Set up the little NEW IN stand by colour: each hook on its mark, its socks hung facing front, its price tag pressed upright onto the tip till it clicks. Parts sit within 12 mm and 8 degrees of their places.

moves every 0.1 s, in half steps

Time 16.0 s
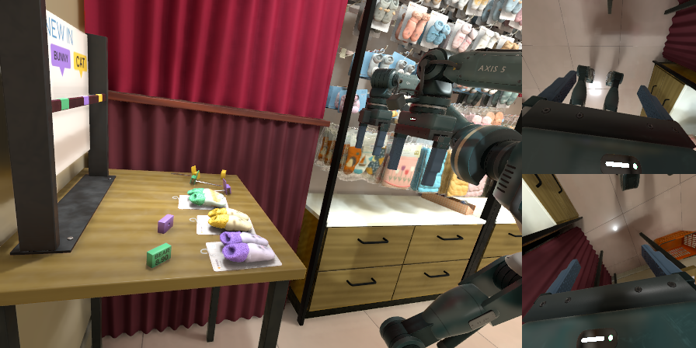C515 R591524457500600500509500400110e650467504 L584524383500600500490500600110e612480315

hold
B503499503
B510495510
B519490520
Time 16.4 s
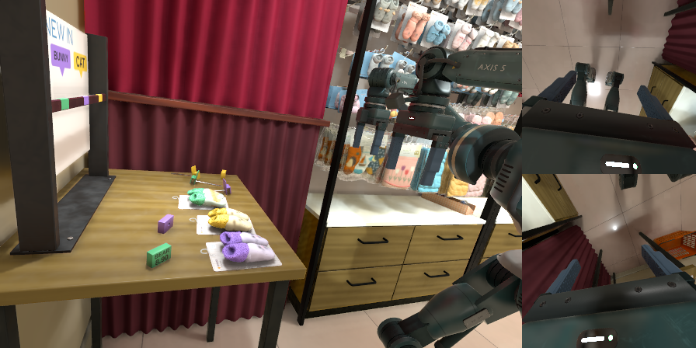C515 R587524456500600500511500401110e646467504 L581524382500600500488500599110e611480314

B528486529
B537483538
B545479545
B551477552
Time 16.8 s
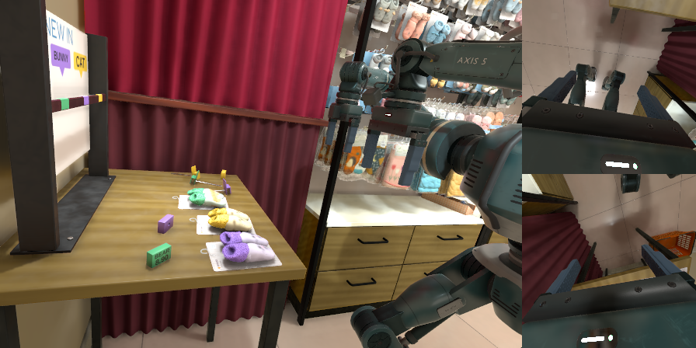C515 R561524449500600500523500403110e617467504 L565524375500600500476500597110e604479312

B556475556
B559474560
B560473561
B560473561
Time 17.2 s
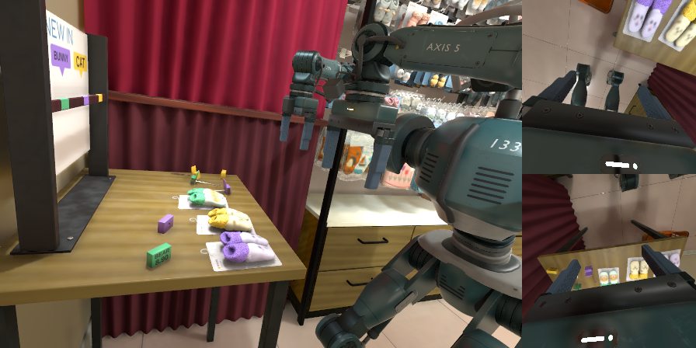C515 R524524433500600500541500409110e571467498 L542524361500600500459500591110e592480306

B559474559
B554476555
B549478550
B543480544
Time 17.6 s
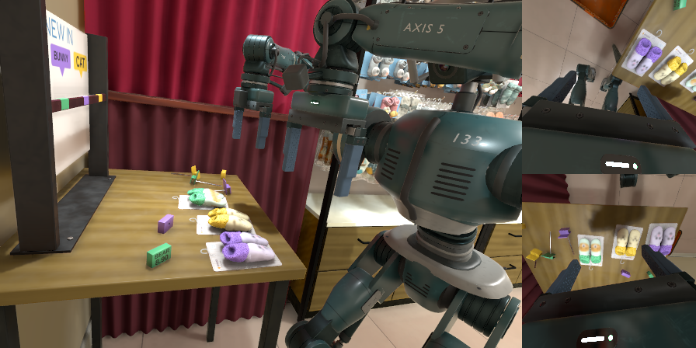C515 R494524413501600500555500417110e528467484 L524524344500600500444500583110e582480299

B535484536
B527487529
B518491519
B508496509
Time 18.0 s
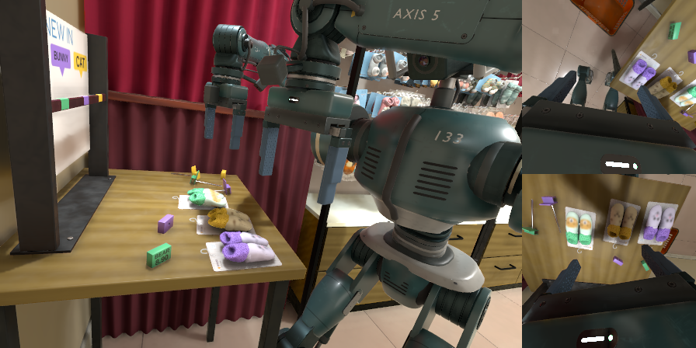C515 R482524402501600500562500421110e507467473 L516524336500600500438500578110e577480294

hold
hold
hold
hold
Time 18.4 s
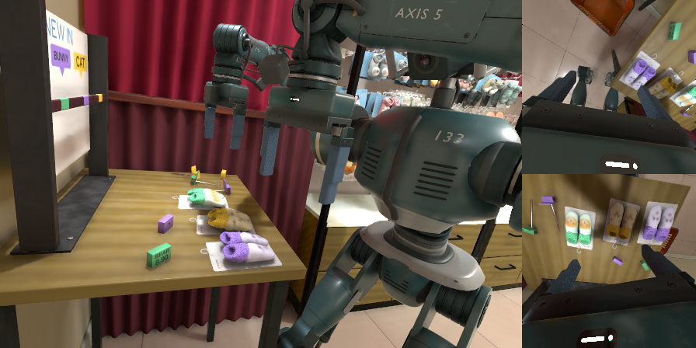C515 R482524402500600500562500421110e506467473 L517524336500600500438500578110e578480294

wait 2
R500498500 L500498500
R500488500e500488500 L500488500e500488500
R500470500e500470500 L500470500e500470500
R500456500e500458500 L500456500e500458500
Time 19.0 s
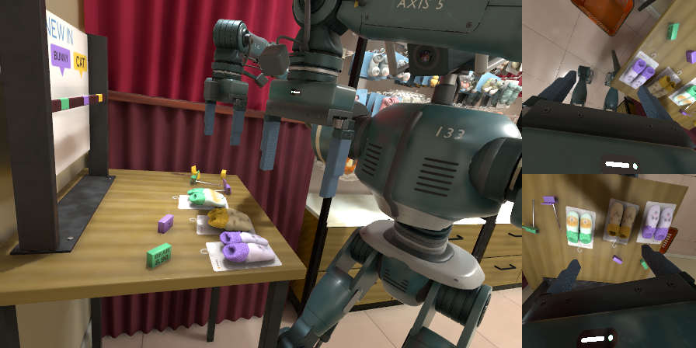C515 R482521402500600500562500421110e506464473 L517521336500600500438500578110e578476294

R500450500e502454500 L500450500e500454502
R500450500e502456500 L500452500e500456502
R500456500e500458500 L500456500e500458500
R500464500e498460500 L500464500e500460498
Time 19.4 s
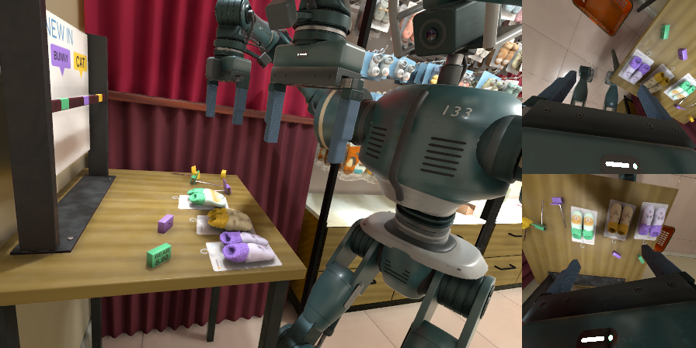C515 R482510402500600500562500421110e507454473 L517510335500600500438500578110e578466294

R500476500e496464500 L500474500e500466498
R500490500
hold
hold
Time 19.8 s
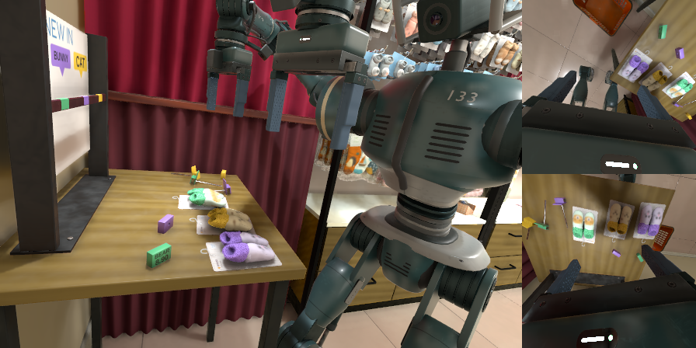C515 R482507402500600500562500421110e506450473 L517507336500600500438500578110e577462294

hold
hold
R498520520505504493460 L504498496
R499542542512506484460 L507500491
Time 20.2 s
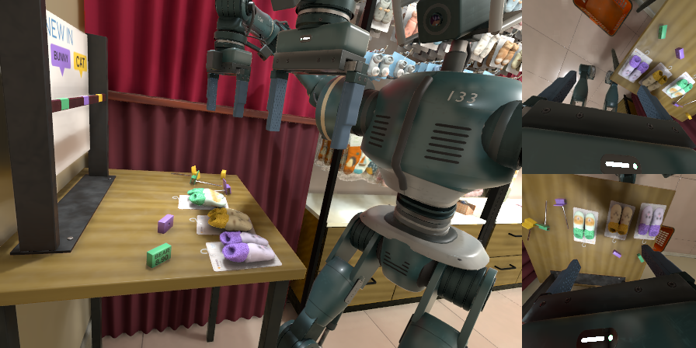C515 R482508404502600501561500421106e506450474 L517506335500600500438500578110e578462293

R499556559516508478460 L509500489
R498562567519510474460 L511500487
R498566571519510472465 L512500484
R498566569519510474500 L514500482
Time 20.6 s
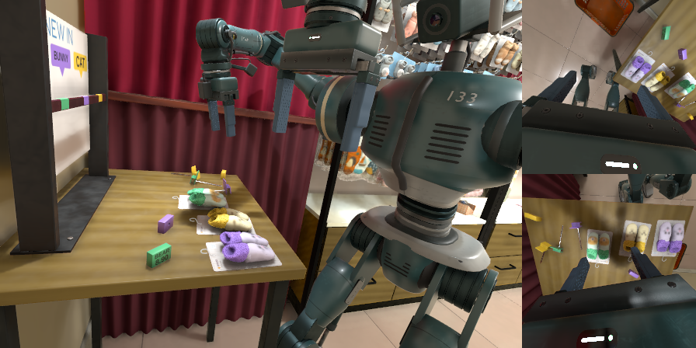C515 R482522418522597514555499417070e502458477 L519507332500600500438500578110e580463291

R498566569519510474500 L516500480
R498564569517510472500 L516500478
R498564569517510472500 L517498476
R498564567515510472500 L518498478
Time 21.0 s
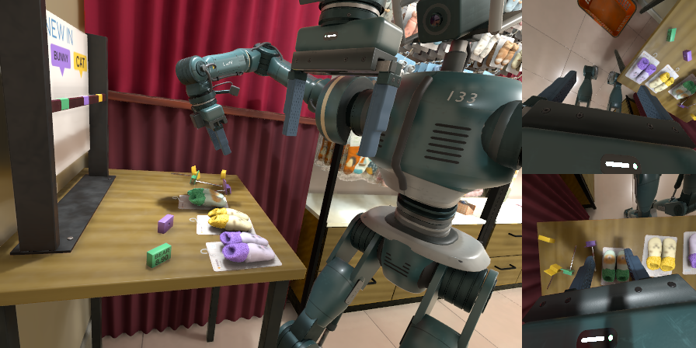C515 R481536433543587523548500412053e499466478 L523507327500600500438500578110e585463287

R498562567515510472500 L519500476
R498560565515508472500 L519500476
R498548551512506478500 L517500476
R498534536508506485500 L516500478
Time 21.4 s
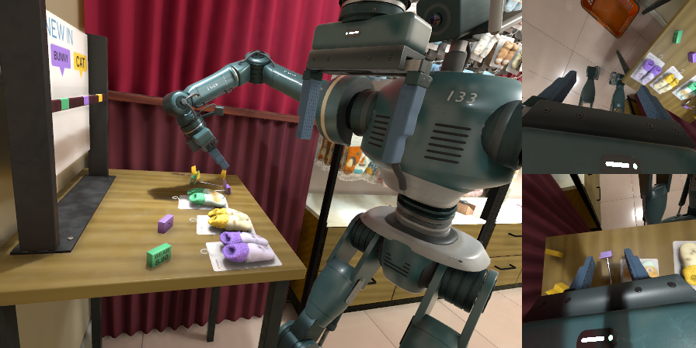C515 R480549446561574528542500409053e494472476 L527507322500600500438500578110e590464283

R499520522505504491500 L516500480e521496489
R499510510 L514500482
R500502502502500500500 L512500484
R500500500 L512500484
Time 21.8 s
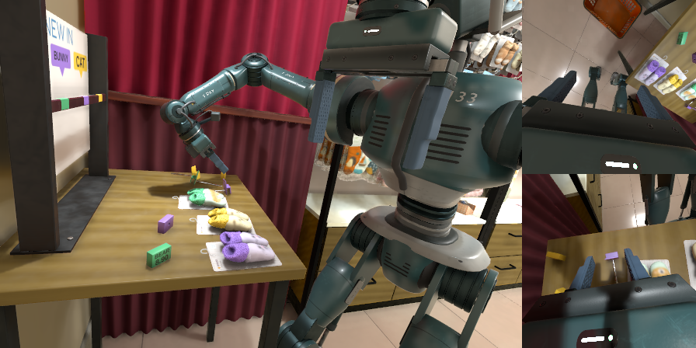C515 R480552449565570529541500409053e493474475 L530507318500600500438500578110e594464281

R498500498500500500500 L511500487
L509500489
R500500500
hold
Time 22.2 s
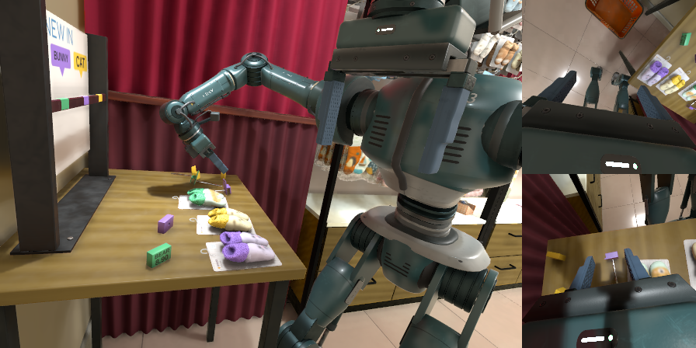C515 R480552449565570529540500409053e493474474 L532507316500600500438500578110e596465280

L500500500
hold
R502504500
R511528505
R521554510500502498500
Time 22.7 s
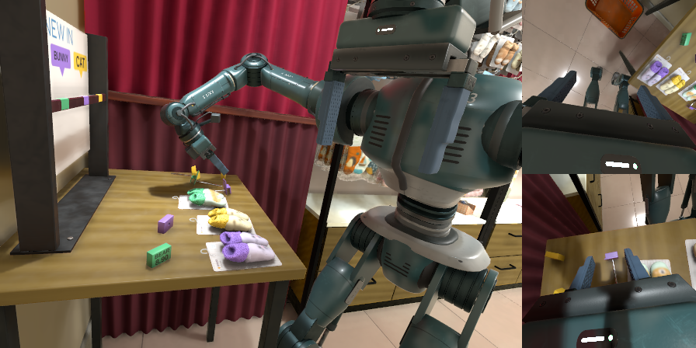C515 R481553449565570529541500409053e493475475 L532507316500600500438500578110e596465280

R521558510
R515548506500502500467
R506528503
R502512502
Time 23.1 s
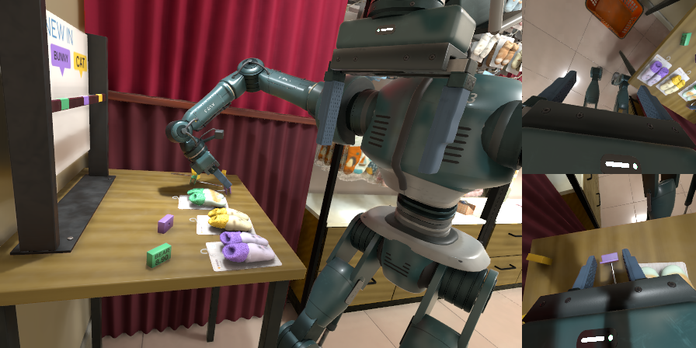C515 R485565451566570528539500408042e491479474 L532507316500600500438500578110e596465280

hold
hold
hold
hold
hold
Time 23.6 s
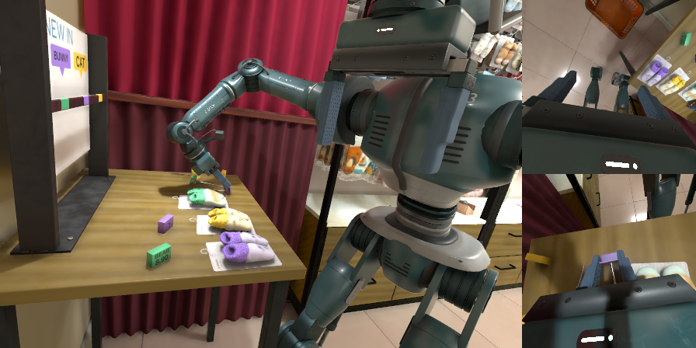C515 R485565451566570528539500408029e491479474 L532507316500600500438500578110e596465280

R498472498
R493444495500502500500
R488428487498516502500
R484428480498532504500e523482523
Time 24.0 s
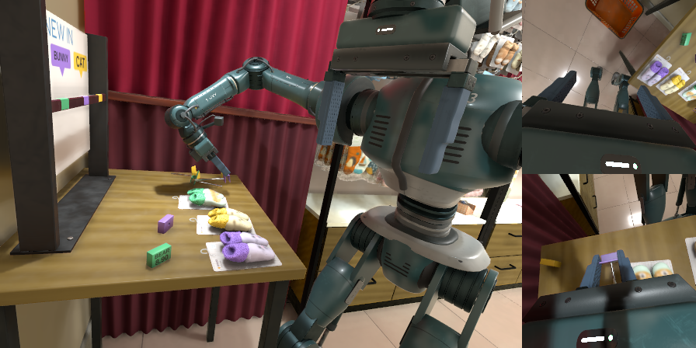C515 R483553449567571522531500405029e495476478 L532507316500600500438500578110e596465280

R479438474499546506500
R478454468499554506500
R476466467499558508500
R474470469501558508500
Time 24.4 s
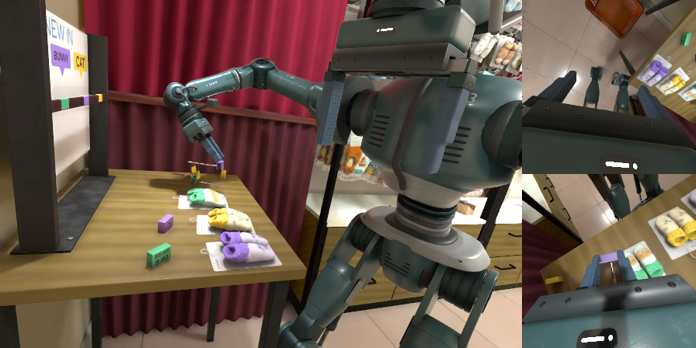C515 R478544443567575497496500400029e499476484 L532507316500600500438500578110e596465280

R474470469501558508500
R472470469503558508500e525494523
R470470471503558508500e526478517
R470468471503560508500e528466513
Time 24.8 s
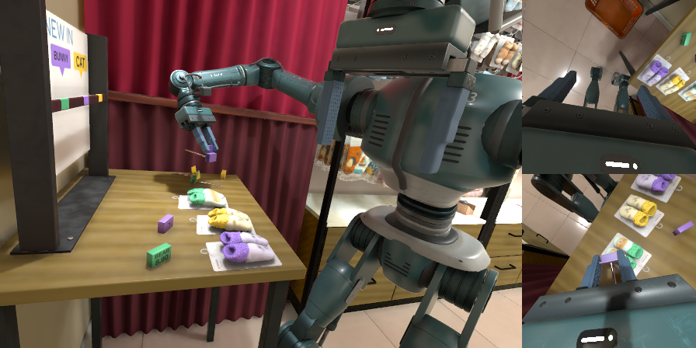C515 R472537436555578471453500412029e505474489 L532507316500600500438500578110e596465280

R470468471505558507500
R469468474505558505500
R469468474504560504500
R469468474502560504500
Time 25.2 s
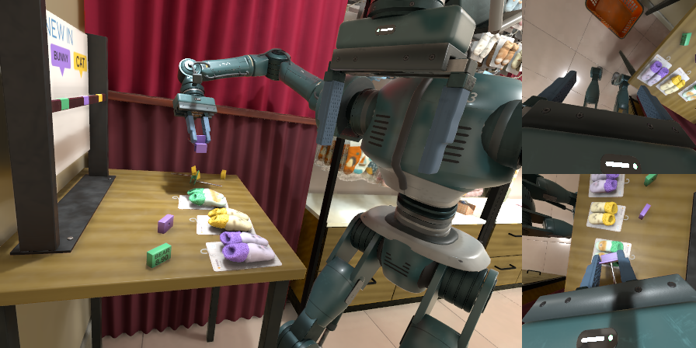C515 R465529429531582452416500446029e511466490 L532507316500600500438500578110e596465280

R469466474502558504500e530452494
R467466474502558502500e527448489
R467468476502558502500
R467468478502560502500
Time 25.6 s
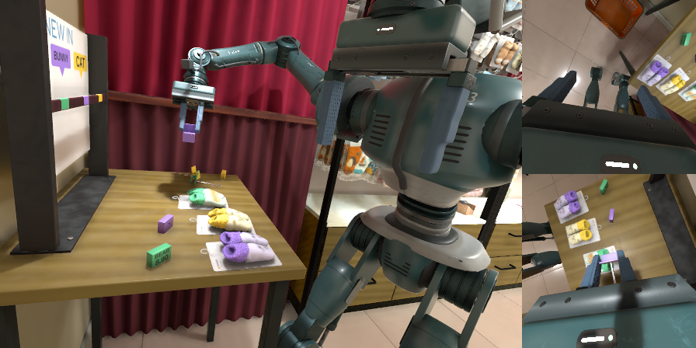C515 R458522423506583445401500488029e517456489 L532507316500600500438500578110e596464280

R469466477502560500500 L500500500
R469464477500558500500
R469466477498558502500
R469466479498560502500
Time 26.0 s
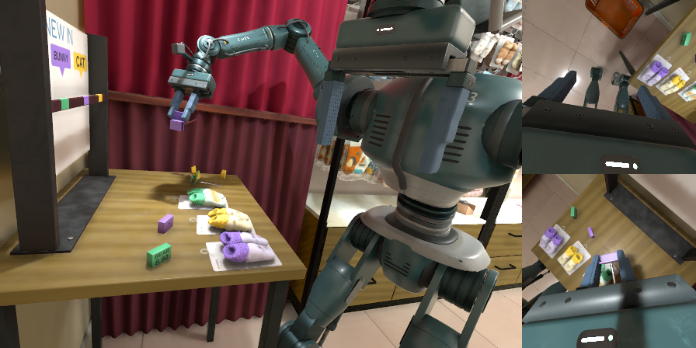C515 R451515418481583448406500534029e522444482 L532506316500600500438500578110e596465280

R469466479498558500500e519454457
R469466479498558500500e513464460
R468466482498560502500e512460452
R468464482498558502500e511458440
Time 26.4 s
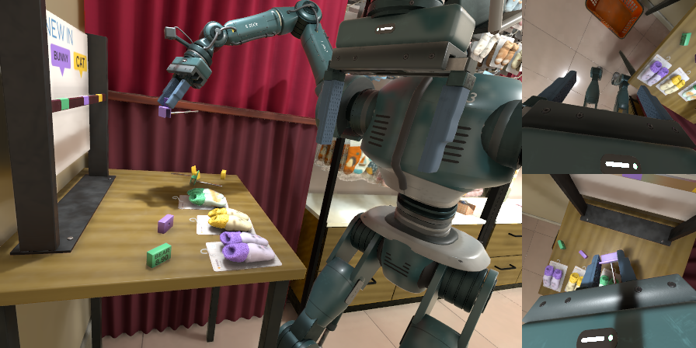C515 R444508414460583461430500571029e526434472 L532506316500600500438500578110e596465280

R461464478496558502500e498472448
R455468477496556502500e482492464
R443470477496548500500e462502464
R428474474498540500500e447510458
